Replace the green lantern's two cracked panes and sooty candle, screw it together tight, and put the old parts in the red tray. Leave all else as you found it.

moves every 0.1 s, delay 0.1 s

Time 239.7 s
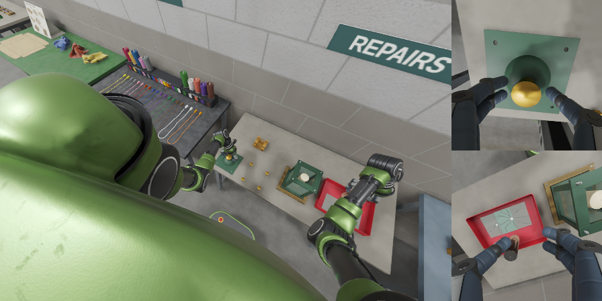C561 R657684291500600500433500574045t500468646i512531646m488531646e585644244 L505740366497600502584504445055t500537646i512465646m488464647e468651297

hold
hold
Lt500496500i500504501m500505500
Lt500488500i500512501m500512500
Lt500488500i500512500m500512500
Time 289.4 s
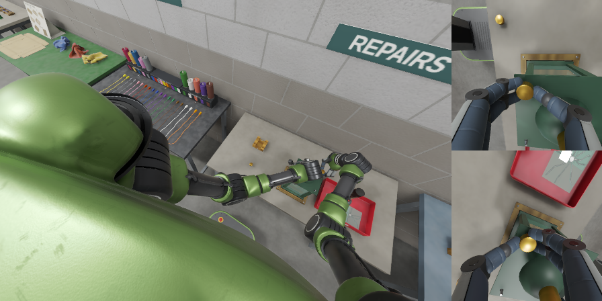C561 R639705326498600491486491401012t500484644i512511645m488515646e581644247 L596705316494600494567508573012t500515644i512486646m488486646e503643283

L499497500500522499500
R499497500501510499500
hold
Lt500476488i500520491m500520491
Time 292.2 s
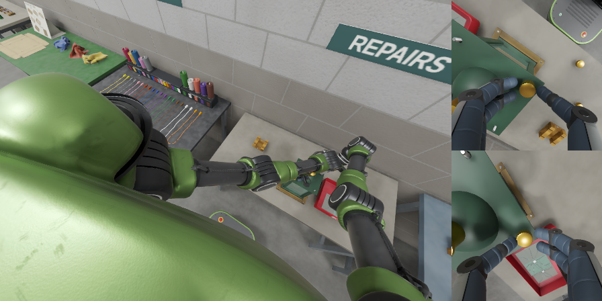C561 R639703326506600505580492560025t500478645i512520645m488521646e597622268 L596703317508600501400508496028t500523645i512478646m488478646e528622292

R498499498499423500500 L497500499499423501500
R498500498499423500500t500503499 L498500499499423500500
R498500498499423500500 L498500499499423500500
R498501498499423499500 L497500498499423500500
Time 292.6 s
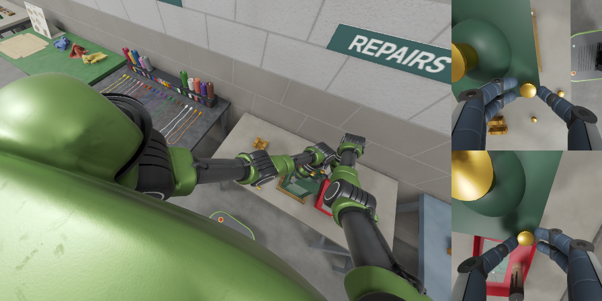C561 R639703326501600508512492599024t500480644i512520645m488521646e594622271 L596704317505600506434508425028t500523645i512478646m488478646e527621296

R499500498499423499500 L498500498499423500500
R499501499499423499500t500501500 L498501498499423500500
R499500499499425499500 L498501498498425499500
R499501499499433498500 L498501498498433499500
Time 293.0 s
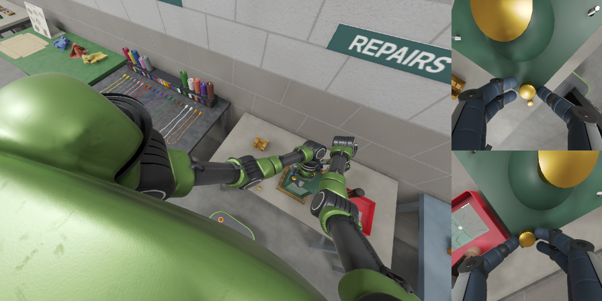C561 R639704326495600506437492578023t500481644i512520645m488521646e586631265 L596704317499600509508509401028t500523645i512478646m488478646e518631296

R499500498500445498500 L498501498499445499500
R499500498500463498500t500499500 L499500498499464499500
Rt500497501i500501501m500501501 L499500499
Ri500502501
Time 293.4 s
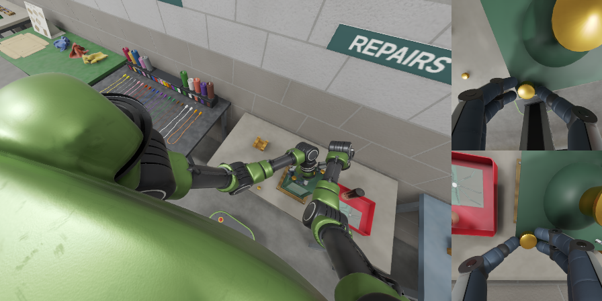C561 R640704326493600502406493532023t500481644i512520645m488521646e581638258 L596705316496600506559507420028t500523645i512478646m488478646e509638293

Rt500497501 L499500500500497500500
hold
R499499500
hold
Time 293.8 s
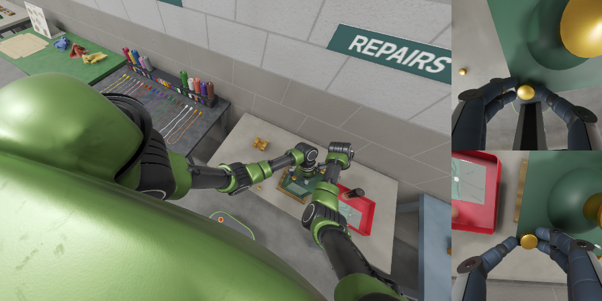C561 R640705326494600502404493528027t500477645i512521646m488522647e580639257 L596705316495600505563507422028t500523645i512478646m488478646e508639293

Rt500503501i500496501m500495500 Lt500497500i500503500m500504500
R498499499500501500500t500504501 L498499500500501500500t500496500i500504500m500505500
R498499498500502500500t500505500i500495500m500494500 L498499500500502500500
R498499498500504500500t500506500i500495500m500495500 L499499500500504500500t500496500i500504500m500505500
R499499499500508500500t500507497i500493497m500495498 L499499500500508500500t500499500i500504500m500504500
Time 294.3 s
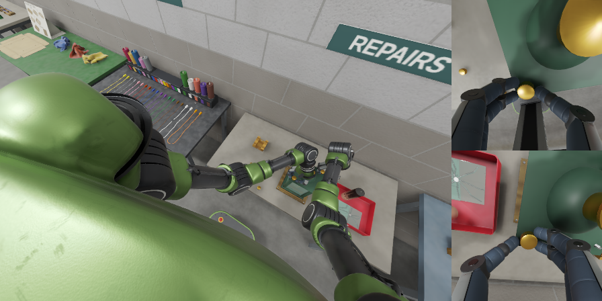C561 R640705326494600502405493529020t500481646i512518647m488518647e580639257 L596705317495600505562507422021t500520645i512481646m488482646e508639293

R499499499500518500500t500516492i500486494m500487494 L498499500500517500500t500501500i500504500
R499499499500530500500t500525486i500479490m500479490 L498499500500529500500t500490496i500507497m500507497
R498498499500546500500t500521489i500482492m500482492 L498499499500545500500t500479491i500513494m500514494
R498498499500559500500t500517492i500486494m500485494 L498499499500560500500t500474487i500517492m500518492
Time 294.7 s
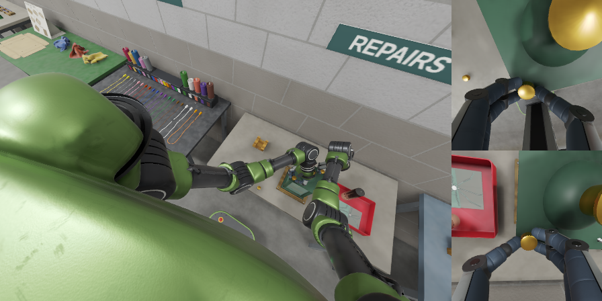C561 R640705326494600503410493543013t500485644i512515646m488516646e581638258 L596705317496600506550507414017t500520645i512485646m488485646e510637294

R498498499500569500500t500519490i500483493m500482492 L498498500500569500500t500473486i500518492m500519491
R498497499499574500500t500522488i500481492m500480491 L497498500500574500500t500473486i500519492m500520491
R498497499499576500500t500525486i500479490m500478489 L497498501499576500500i500519491
R498497500499577500500m500478490 L498498501499577500500
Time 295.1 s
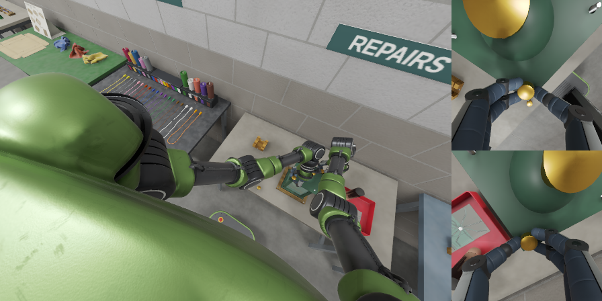C561 R639705326497600508454492588013t500485643i512515646m488516646e587631266 L596705317501600508488508401013t500516644i512486645m488487645e519630297

R499497500499577501500t500525487 L498498501499577501500
R499497500499577501500i500480491 L498498500499577501500
R499497500499578501500 L498498500500577502500
R499497499500576501500 L498498499500575502500
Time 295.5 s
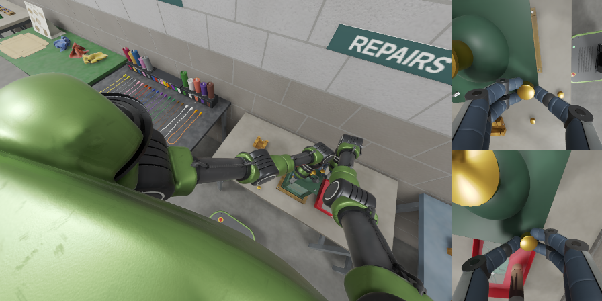C561 R639705326503600508530492595012t500485643i512514645m488515646e595621272 L596705317507600505421508439013t500516644i512486645m488487645e529619297

R499499499500500500500 L499499499500500500500
Rm500481492 L499499499
hold
hold
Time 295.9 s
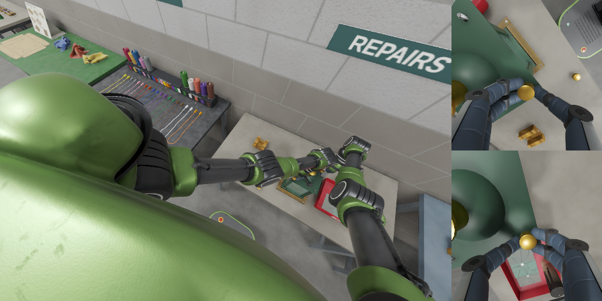C561 R639705326506600506563492577012t500485644i512515646m488512645e597620271 L596705317508600502404508472013t500517644i512487645m488487645e531618296

Ri500477489m500484492
hold
R497498500500505500500 L499498500500505500500
R497497500500516501500 L499497500500517500500
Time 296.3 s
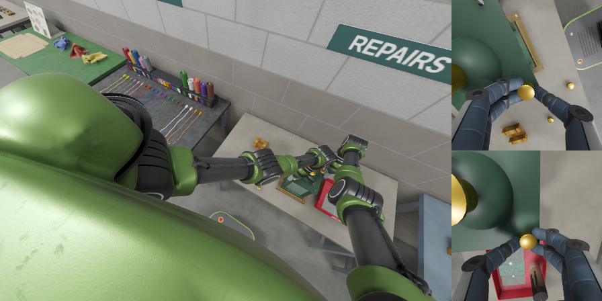C561 R639705326504600506549493587012t500485644i512516646m488512645e597619272 L596705317507600503410508456013t500517644i512487645m488487646e531618296

R497497500500533501500 L499497500500533500500
R497497501501548501500 L499497501501548500500
R497497501500554500500 L498497501501554500500
R497497500500552500500 L498497501501552500500
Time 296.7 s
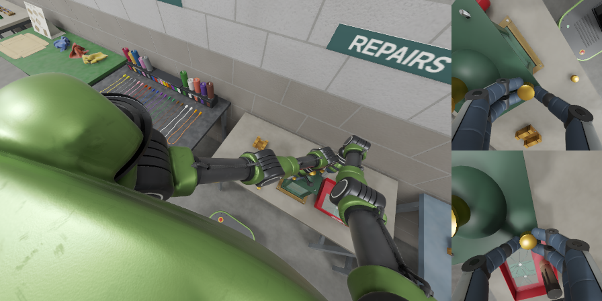C561 R639705326505600505570493571012t500485644i512515645m488513645e598619271 L595705317507600501402507481013t500516644i512487645m488487645e531618295

R497497500500540500500 L498497501501540500500
Ri500480491m500479491
R499497498 Lt500476488i500523490
L499497498501505500500
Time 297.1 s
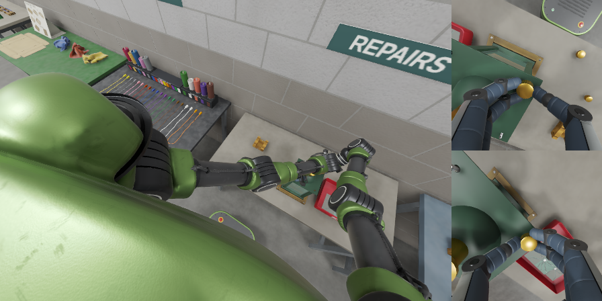C562 R638705326507600502594493534012t500485643i512512645m488516646e597623266 L595705317507600498404507526012t500515643i512484646m488488645e528622290

Ri500483492m500477489
hold
R498498498500500500500 Li500525488m500517491
hold
